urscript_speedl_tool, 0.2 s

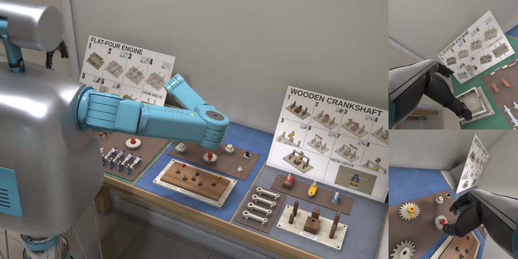R 67 957 1329, -1 100 0, 100 1 -8, 37, tips 15 21 124, 21 73 125, 4 74 125. L -468 751 1460, 0 100 0, -27 0 -96, 96, tips 15 12 123, 21 -106 124, 4 -106 125. Base. Camera 1067, 2 58 82, 100 -3 0

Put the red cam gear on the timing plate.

speedl(in_tool([-0.034, 0.074, 0.158, -0.05, 0.00, 0.75]), a=5) # right
rq_move(147) # right
set_thumb([0.000, 0.000, 0.000]) # right
set_index([0.000, 0.000, 0.000]) # right
set_middle([0.000, 0.000, 0.000]) # right
speedl(in_tool([0.000, 0.000, 0.000, 0.00, 0.00, 0.00]), a=5) # left
rq_move(0) # left
set_thumb([0.000, 0.000, 0.000]) # left
set_index([0.000, 0.000, 0.000]) # left
set_middle([0.000, 0.000, 0.000]) # left
set_base([0.000, 0.000, 0.00])
